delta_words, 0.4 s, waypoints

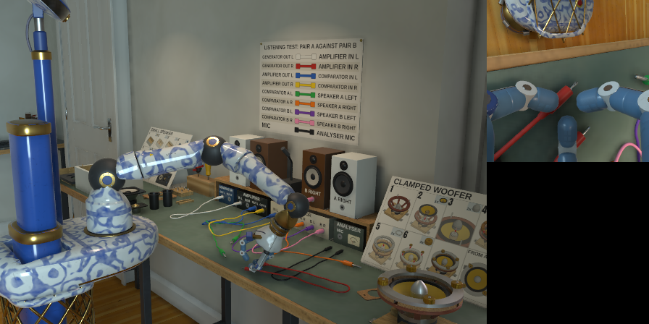R 20 619 1464, -53 81 23, -3 -29 96, 19, tips 0 -18 133, 15 9 133, -16 8 133. Base. Camera 642, 0 20 98, 100 0 0

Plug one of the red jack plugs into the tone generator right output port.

R down 18 near 2 tipaway 0 close 1m500500500
